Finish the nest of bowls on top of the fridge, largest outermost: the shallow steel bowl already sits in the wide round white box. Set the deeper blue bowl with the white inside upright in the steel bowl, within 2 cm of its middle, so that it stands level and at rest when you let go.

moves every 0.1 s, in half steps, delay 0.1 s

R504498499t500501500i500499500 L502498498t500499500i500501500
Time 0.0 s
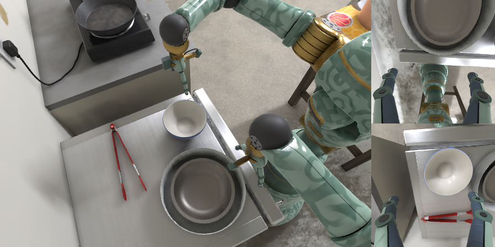C561 R492628354500600500542500409083t500451596i500549597e530594405 L534629290500600500458500591083t500550596i500451597e575593243

R501504504498500500500t500509500i500488500 L495504509502500502500t500490500i500512500
R497516510496500499500t500512500 L480510526504500503500t500488500
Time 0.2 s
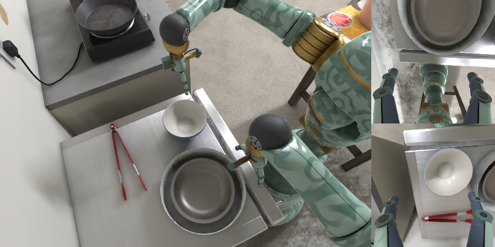C561 R492628355500600499542499409082t500453597i500546597e530594405 L533630291499600501458499591082t500547597i500454597e575594244

R492526515492500499500t500511500i500490500 L466518542505500505500t500489500i500511500
R489532519488500498500t500508499i500490499 L457524553509500509500t500492499i500510499
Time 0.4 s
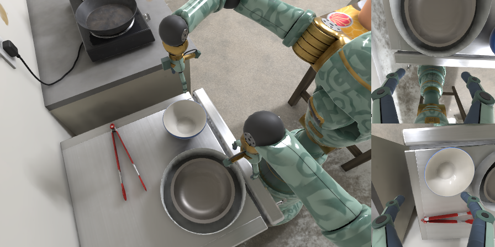C561 R491630356501600498542498409067t500460597i500538597e530595406 L530631294499600502458498591067t500540597i500461597e573594245

R489536519484502498500t500506500i500496500 L450528560513500512500t500494500i500504500
R491540519480502497500t500505500i500496500 L445532565517498512500t500495500i500504500
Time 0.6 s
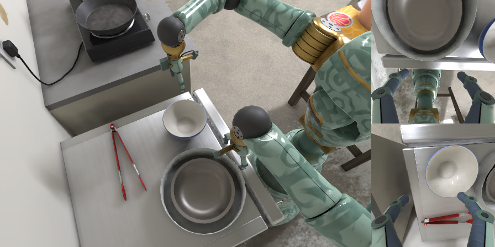C561 R490634358501600492542493410058t500465596i500534597e531597408 L525634300495600506458493591058t500535596i500466597e569596249

R492542517480500497500t500501501i500494500 L443536567516498514500t500501501i500507500
R492544513480500497500t500510500i500476496 L445538567516500516500t500489500i500526496
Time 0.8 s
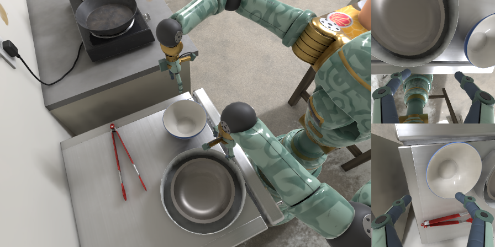C561 R488639360503599485541485410054t500468597i500532597e533600410 L518638308490599512458485589054t500532597i500468597e565599254

R495542509480502497500t500501500i500498500 L449542562516500514500t500499500i500501500
R499540506484502498500t500502499i500498500 L455544553513498512500i500499500
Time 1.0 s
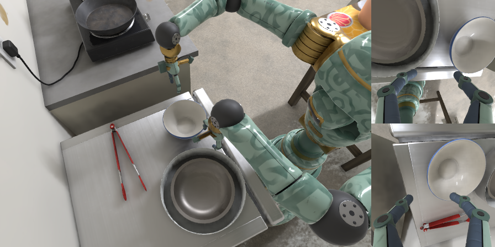C561 R487644361504597477541478411038t500472597i500521596e534602412 L511642316485597518459477588037t500528597i500480596e561602259

R502534502488500498500t500497500i500511501 L466542540509498509500t500503499i500488501
R502528498492500499500t500499500 L480538530507500505500
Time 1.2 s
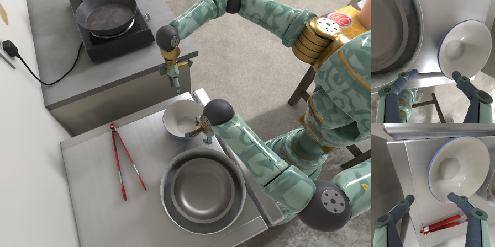C561 R487649362504596472540472413042t500471597i500524597e535604413 L506648321481596522459472587044t500530597i500475597e558606264

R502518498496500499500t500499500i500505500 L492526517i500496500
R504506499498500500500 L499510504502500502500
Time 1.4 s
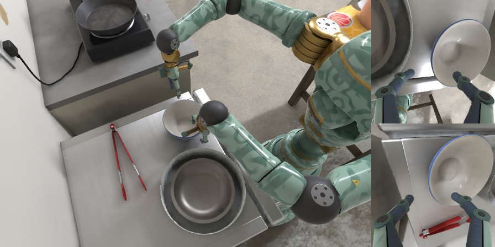C561 R487652362505595469540470413048t500470597i500529597e535605414 L504652324480595524460470586048t500530596i500471597e557609267

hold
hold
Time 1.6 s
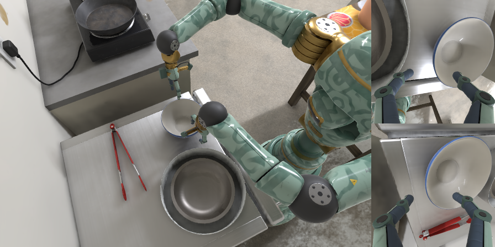C561 R487652362505595468540469414049t500470597i500529597e535606414 L504652324479595524460469586049t500530596i500470597e557610268

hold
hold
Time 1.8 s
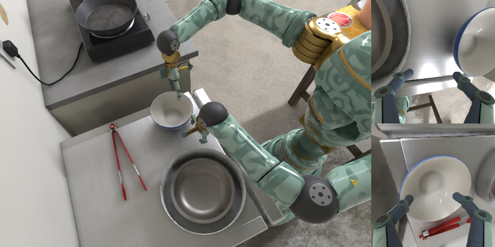C561 R487652362505595468540469414049t500470597i500530597e535606414 L504652324479595525460469586049t500530596i500470597e557610268

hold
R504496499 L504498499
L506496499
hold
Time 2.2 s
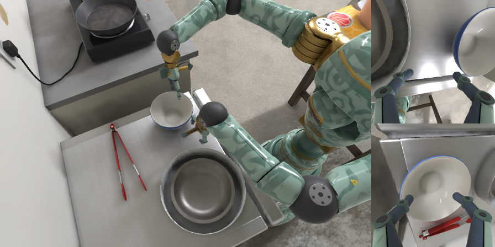C561 R487652362505595468540469414049t500470597i500530597e535606414 L504652324479595524460469586049t500530596i500470597e557610268

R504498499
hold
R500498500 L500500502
